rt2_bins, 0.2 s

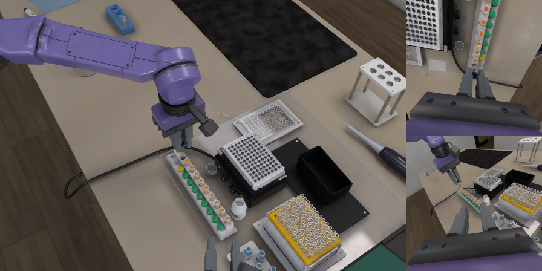R 513 -103 178, 48 77 -43, 82 -57 -9, 28. L 584 162 112, 0 0 -100, -100 1 0, 13. Camera 361 -298 806, 31 52 -80, 85 -53 -1

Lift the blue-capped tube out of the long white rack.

0 134 131 123 134 121 132 178 128 124 152 129 127 120 234
